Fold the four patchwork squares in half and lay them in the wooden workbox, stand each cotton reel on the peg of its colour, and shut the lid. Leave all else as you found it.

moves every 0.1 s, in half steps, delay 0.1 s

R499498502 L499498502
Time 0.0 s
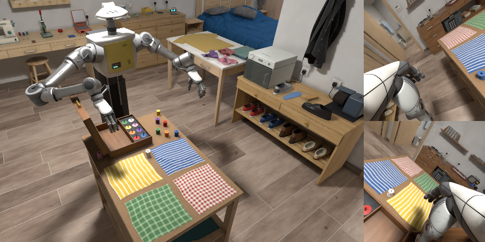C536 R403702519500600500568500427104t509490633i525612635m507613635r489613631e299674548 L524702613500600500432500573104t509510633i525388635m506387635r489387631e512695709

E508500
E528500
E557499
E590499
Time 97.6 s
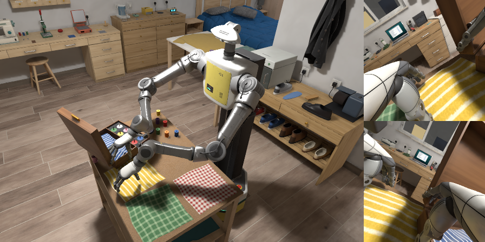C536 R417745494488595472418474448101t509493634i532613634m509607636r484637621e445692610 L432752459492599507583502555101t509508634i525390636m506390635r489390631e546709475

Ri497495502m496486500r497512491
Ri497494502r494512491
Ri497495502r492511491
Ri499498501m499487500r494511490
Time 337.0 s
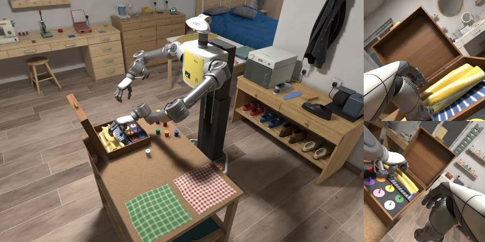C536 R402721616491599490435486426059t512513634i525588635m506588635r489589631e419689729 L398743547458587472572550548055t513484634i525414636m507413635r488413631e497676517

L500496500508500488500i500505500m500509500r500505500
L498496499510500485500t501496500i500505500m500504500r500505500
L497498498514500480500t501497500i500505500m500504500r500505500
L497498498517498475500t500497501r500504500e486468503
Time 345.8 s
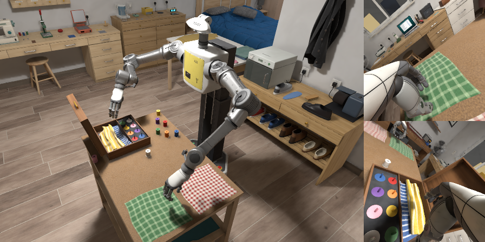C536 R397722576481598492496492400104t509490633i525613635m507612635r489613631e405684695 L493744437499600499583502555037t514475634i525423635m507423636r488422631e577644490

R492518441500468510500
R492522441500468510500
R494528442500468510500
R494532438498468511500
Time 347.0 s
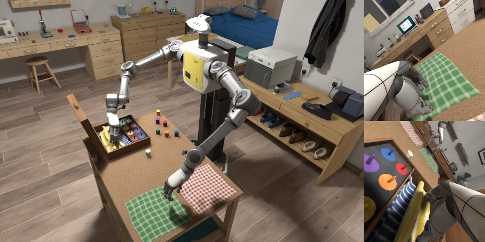C536 R393747545472594480546495411104t509490633i525612635m507612635r489613631e407686663 L493744437499600499583502555037t514475634i525423635m507423636r488422631e577644490

R507510507
R512502511
R514502512
R515502513
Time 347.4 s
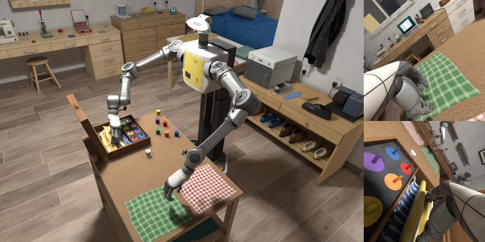C536 R395750546472594480546495411104t509490633i525612635m507612635r489613631e408688663 L493744437499600499583502555037t514475634i525423635m507423636r488422631e577644490

R517504514
R518502512
R518502512
R515502513
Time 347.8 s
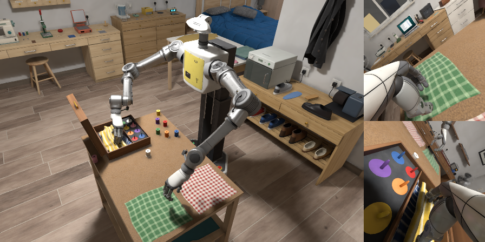C536 R398751548472594480546495411104t509490633i525612635m507612635r489613631e408690666 L493744437499600499583502555037t514475634i525423635m507423636r488422631e577644490

R515502513
R515502513
R515500513
R512500511
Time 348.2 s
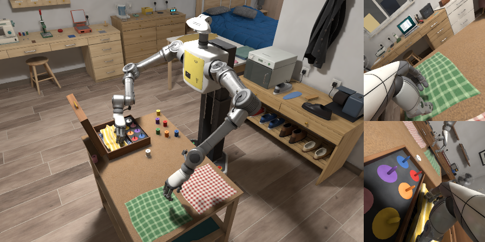C536 R402752551472594480546495411104t509490633i525612635m507612635r489613631e408692669 L493744437499600499583502555037t514475634i525423635m507423636r488422631e577644490

R512500508
R510500507
R505500506
R504500505
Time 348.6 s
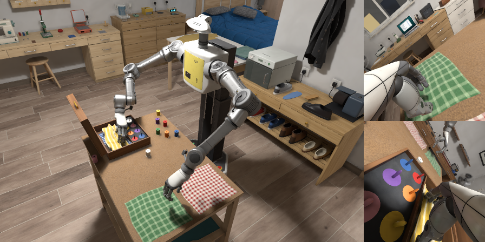C536 R404752552472594480546495411104t509490633i525612635m507612635r489613631e409693670 L493744437499600499583502555037t514475634i525423635m507423636r488422631e577644490

hold
hold
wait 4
R502502504
R502506504
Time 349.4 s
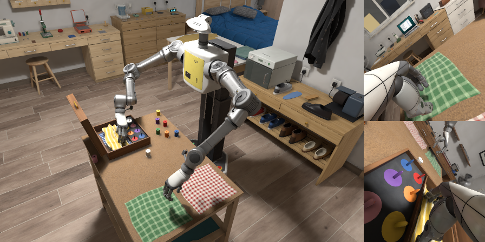C536 R404752552472594480546495411104t509490633i525612635m507612635r489613631e409693671 L493744437499600499583502555037t514475634i525423635m507423636r488422631e577644490

R504510505
R504508505
R502506504
R502506501
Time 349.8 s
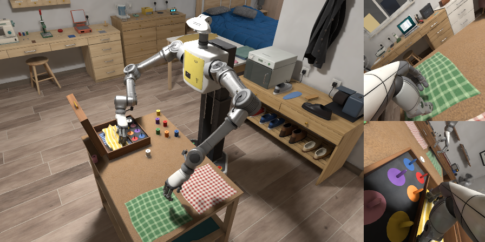C536 R404754553472594480546495411104t509490633i525612635m507612635r489613631e409694671 L493744437499600499583502555037t514475634i525423635m507423636r488422631e577644490

R502506501
R501506503
R499506504
R501506503
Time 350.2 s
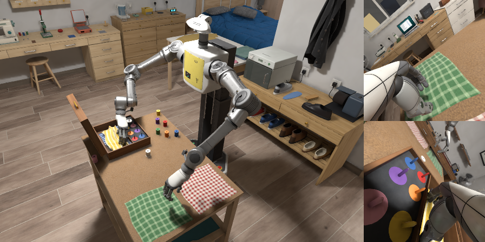C536 R404756552472594480546495411104t509490633i525612635m507612635r488613631e410695671 L493744437499600499583502555037t514475634i525423635m507423636r488422631e577644490

hold
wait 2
L501500503
L502512501
L502528497
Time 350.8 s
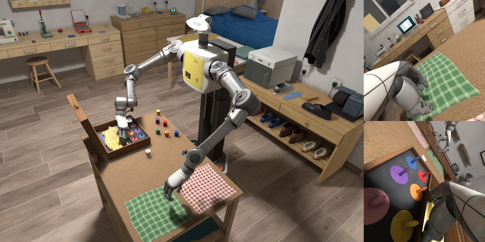C536 R404756552472594480546495411104t509490633i525613635m507612635r488613631e410696670 L493744437499600499583502555037t514475634i525423635m507423636r488422631e577644490

L502540497
L502544497
L501538498499500502500
L502530501
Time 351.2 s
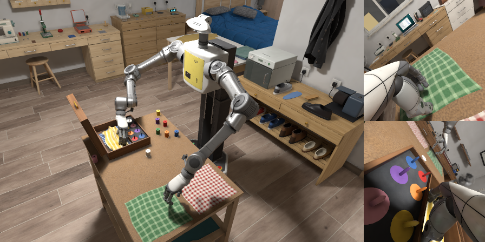C536 R404756552472594480546495411104t509490633i525613635m507612635r488613631e410696670 L494751436499600499583501555037t514475634i525423635m507423636r488422631e576650490

L501520503
Ri500499500 L499512504
Ri500498500 L501504503
Ri499497501
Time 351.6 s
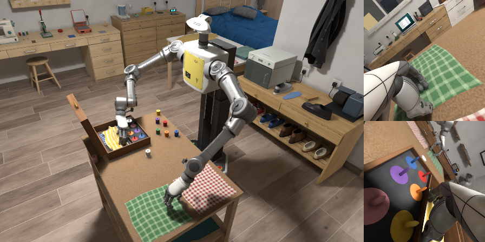C536 R404756552472594480546495411104t509490633i525612635m507612635r488613631e410696670 L493757436498600499583502555037t514475634i525423635m507423636r488422631e575656490

Ri499496501
Ri500495501
hold
Ri500497501
